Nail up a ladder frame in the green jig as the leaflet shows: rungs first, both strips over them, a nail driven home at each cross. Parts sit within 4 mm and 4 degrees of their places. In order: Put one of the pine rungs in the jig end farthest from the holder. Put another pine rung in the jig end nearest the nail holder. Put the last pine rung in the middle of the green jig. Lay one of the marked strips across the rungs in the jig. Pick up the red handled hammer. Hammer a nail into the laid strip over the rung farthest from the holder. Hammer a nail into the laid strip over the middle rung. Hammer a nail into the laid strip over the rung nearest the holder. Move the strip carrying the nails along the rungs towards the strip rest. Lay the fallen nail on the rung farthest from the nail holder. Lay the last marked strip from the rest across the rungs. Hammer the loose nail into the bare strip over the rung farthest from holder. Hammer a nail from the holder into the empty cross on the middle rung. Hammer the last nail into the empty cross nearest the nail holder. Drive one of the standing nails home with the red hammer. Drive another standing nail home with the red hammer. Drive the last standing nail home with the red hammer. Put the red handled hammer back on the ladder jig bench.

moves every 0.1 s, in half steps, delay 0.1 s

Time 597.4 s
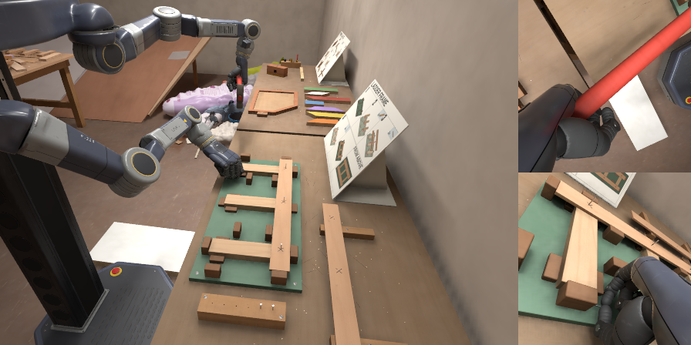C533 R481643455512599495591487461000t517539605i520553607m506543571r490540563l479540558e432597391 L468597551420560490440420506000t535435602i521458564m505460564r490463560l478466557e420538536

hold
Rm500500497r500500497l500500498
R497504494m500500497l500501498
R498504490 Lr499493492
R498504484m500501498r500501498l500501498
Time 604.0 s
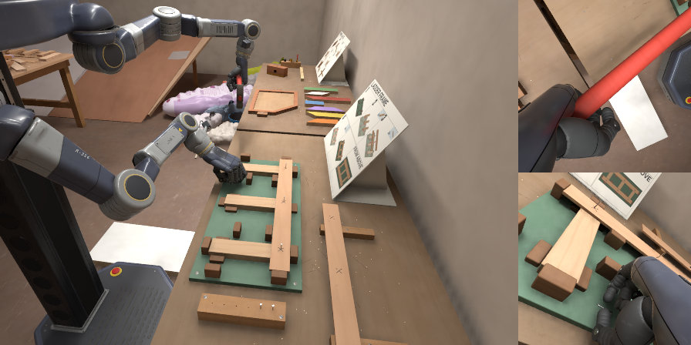C533 R482643449513599498597486482000t517536606i518559608m506543574r490540566l478539559e432602377 L468597551420560490440420506000t535435602i521458564m505460564r490463560l478466557e420538536

R498506496i501495500 Li500498497
Ri501495500
Rt500501501
Rt500502501
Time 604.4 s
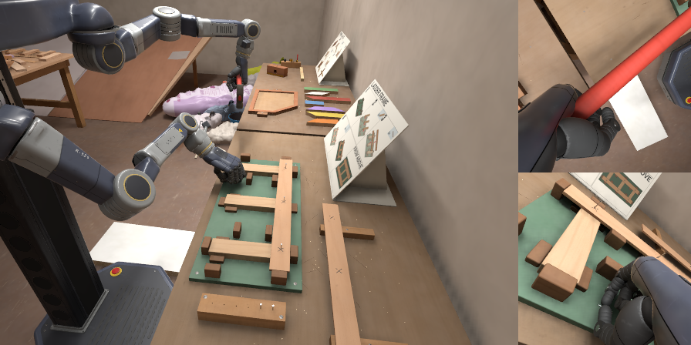C533 R482643449514599498597486482000t517539605i519553608m506543574r490540566l478539559e432602377 L467597551420560490440420506000t535435602i520458564m505460564r490463560l478466557e420538536

Rt501503501
hold
Rt501499500
Rt500501499i500496498m500500498r500501498l501500499 Lm501499498
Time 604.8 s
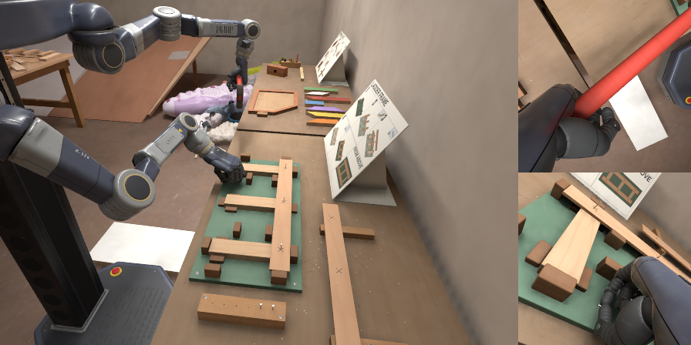C533 R482643449514599498597486482000t517540606i519552608m506543574r490540566l478539559e432602377 L467597551420560490440420506000t535435602i520458564m505460564r490463560l478466557e420538536

Rt501502499m500500497r500500497l501500497
Rm500500497r500500497
Rm500500497r500500497l501500497 Lr498493492
Rm500500497r500500497 Lm500499498
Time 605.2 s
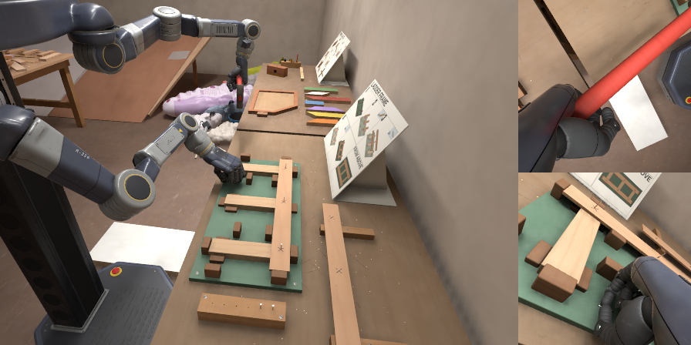C533 R482643449514599498597486482000t517540605i519552607m506544571r490540563l479539557e432602377 L468597551420560490440420506000t535435602i520458564m506460564r490463560l478466557e420538536

R498504496m500500497r500500497l500501498
R498500496m500500497r500501498 Lm499499498
R496496496t501503499l500501499e507494501 Lr499493492
R497490497r500501499
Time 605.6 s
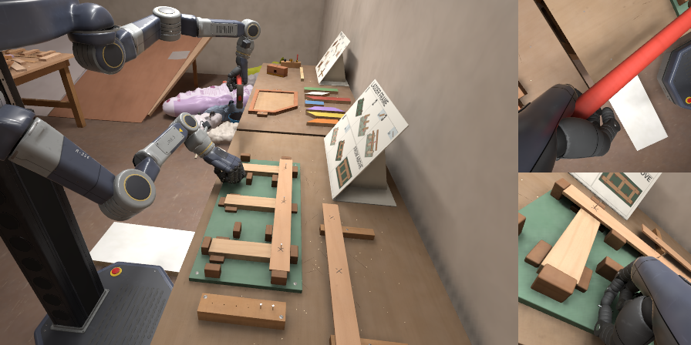C533 R483643449513599498597486482000t517540605i519551608m506544568r490540560l479540554e432602377 L468597551420560490440420506000t535435602i520458564m506460564r490463560l478466557e420538536

R497482497
R497478497 Lr500493492
R499474499
R499474499
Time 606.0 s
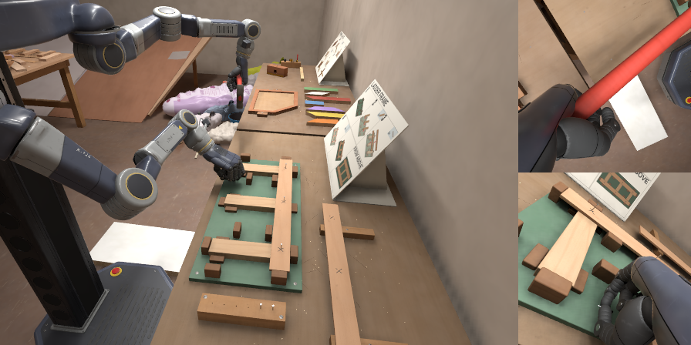C533 R482640448513599497597487482000t517540606i519551608m506544567r490541559l479540554e433601377 L468597551420560490440420506000t535435602i520458564m505460564r490463560l478466557e420538536

R499482499
Li500499497
hold
R497498497
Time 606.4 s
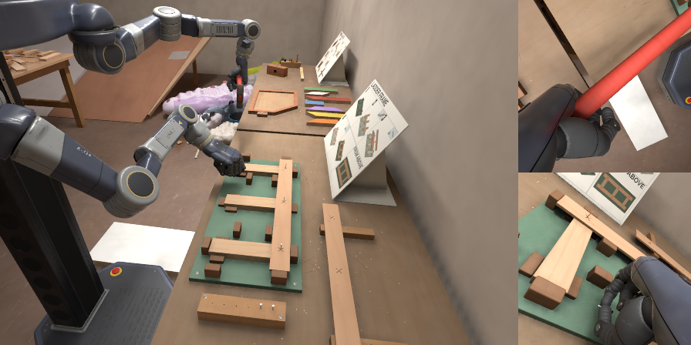C533 R482636448513599497597487482000t517540606i519551608m506544567r490541559l479540554e434600377 L468597551420560490440420506000t535435602i520458564m505460564r490463560l478466557e420538536

hold
R500484500 Lm501499497
R503466503
R520468514501498499500 Lr499493493
R542484526501496499500 Lm500499498
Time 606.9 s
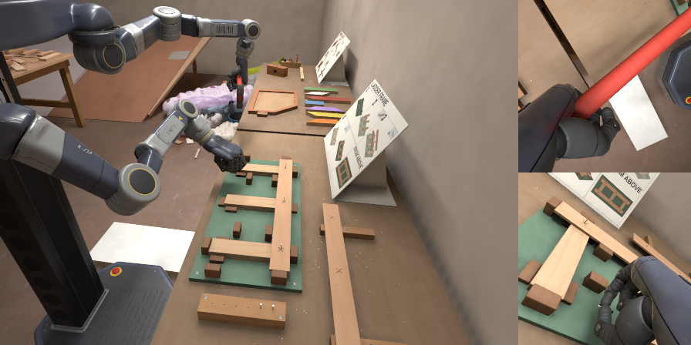C533 R484632449513599498597486482000t517540606i519551608m506544567r490541559l479540554e435599378 L468597551420560490440420506000t535435602i520458564m506460564r490463560l478466557e420538536

R555494533499494499500
R556498534500494500500 Li501499498
R556498534501494499500
R556498534501494499500
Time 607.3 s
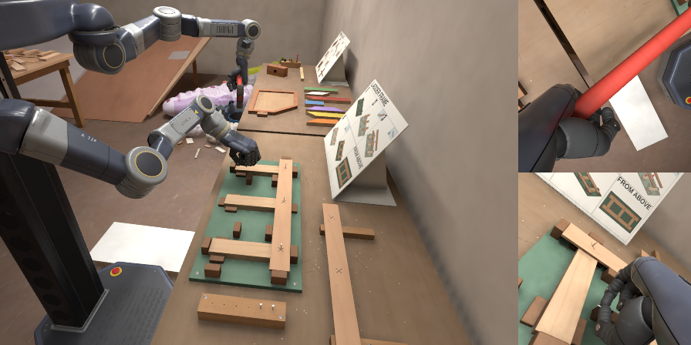C533 R496631457513599498598486486000t517540606i519551608m506544567r490541559l479540554e438592385 L468597551420560490440420506000t535435602i521458564m506460564r490463560l478466557e420538536

R552502533501494499500
R545510529501494499500 Lm499499498r499493492
R526520516
R509526503 Li500498497
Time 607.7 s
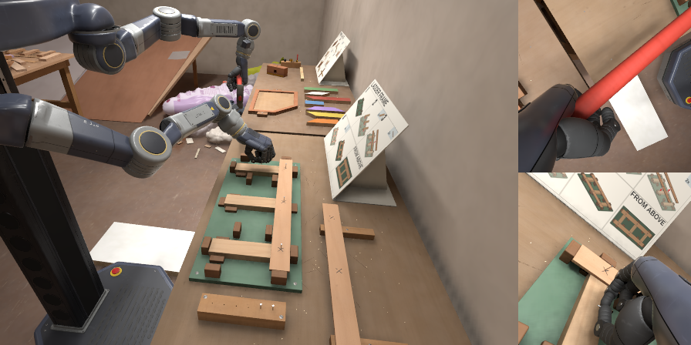C533 R507633464514599498599486490000t517540606i519551608m506544567r490541559l479540554e439585394 L468597551420560490440420506000t535435602i521458564m505460564r490463560l478466557e420538536

R500522497
R497514497
R497508497
Li500499497
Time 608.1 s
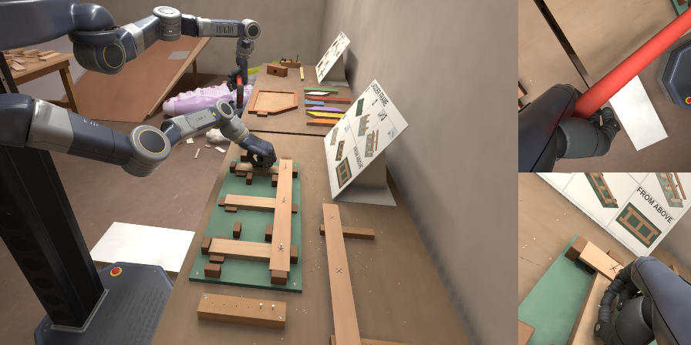C533 R508637464514599499598486490000t517540606i519551608m506544567r490541559l479540554e438585396 L468597551420560490440420506000t535435602i521458564m505460564r490463560l478466557e420538536

Lm500498499
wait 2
Rt500501499i500499499 Lm501499498
Rt500499500i500501500
Rt500497500i499504500m500500501r500500501l500500501
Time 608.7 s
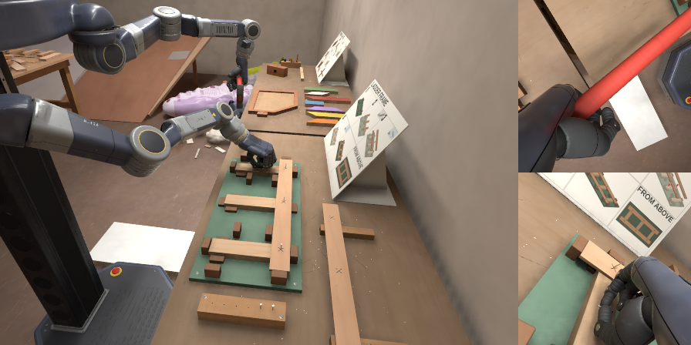C533 R508638464514599499598486490000t517539606i519551608m506544567r490541559l479540554e438585396 L468597551420560490440420506000t535435602i521458564m505459564r490463560l478466557e420538536

Rt500494500i499508500 Lm500499498
Ri499508500m500500502r500500502l500499502
Rt500497501m500501503r500500502l501499504
Rm500501504r500500502
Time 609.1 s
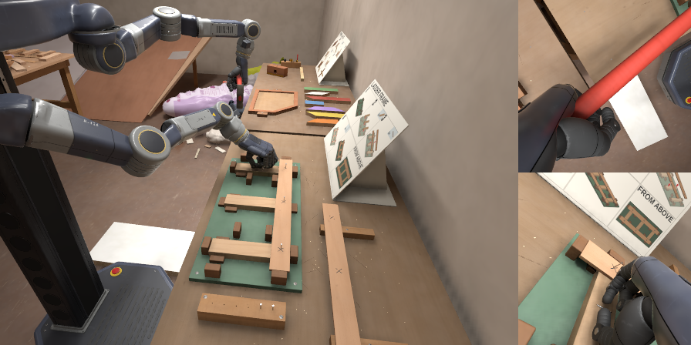C533 R508638464514599499598486490002t517535605i518558607m506544568r490541561l478540555e438585396 L468597551420560490440420506000t535435602i521458564m506459564r490463560l478466557e420538536

Rm500500502r500500502l500499502
Rm500500502r500500502l500500502 Li499498497
Rm500500502r500500502 Lm499499498
Rt501499500r500500502
Rm500500502
R497496497t501498501r500499501
